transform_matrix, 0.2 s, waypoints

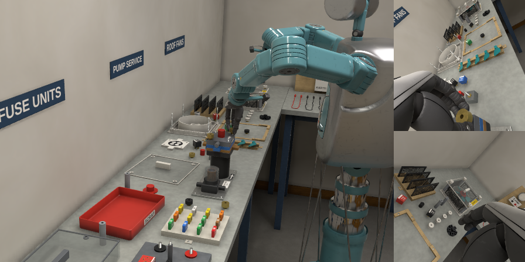R 427 -361 270, 0 0 -100, 26 -97 0, 96, tips 15 -12 123, 24 105 124, 6 106 125. L 451 163 179, 0 0 -100, -52 85 0, 16, tips 15 -32 124, 24 -62 125, 7 -64 125. Base. Camera 166 1733 699, 25 -92 -32, -96 -27 4
right matrix: 0.965 0.261 -0.004 0.427 0.261 -0.965 0.001 -0.361 -0.004 -0.002 -1.000 0.270; gripper: 0.096; thumb: 0.015 -0.012 0.123; index: 0.024 0.105 0.124; middle: 0.006 0.106 0.125
left matrix: -0.854 -0.520 0.003 0.451 -0.520 0.854 0.003 0.163 -0.004 0.001 -1.000 0.179; gripper: 0.016; thumb: 0.015 -0.032 0.124; index: 0.024 -0.062 0.125; middle: 0.007 -0.064 0.125
base: 0.000 0.000 0.000

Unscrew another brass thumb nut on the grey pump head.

right matrix: 0.965 0.262 -0.004 0.428 0.262 -0.965 0.000 -0.361 -0.004 -0.001 -1.000 0.270
left matrix: -0.562 -0.827 -0.001 0.451 -0.827 0.562 -0.001 0.163 0.001 0.000 -1.000 0.179; gripper: 0.001; thumb: 0.016 -0.044 0.120; index: 0.023 -0.058 0.124; middle: 0.006 -0.057 0.123
base: 0.000 -0.001 0.000
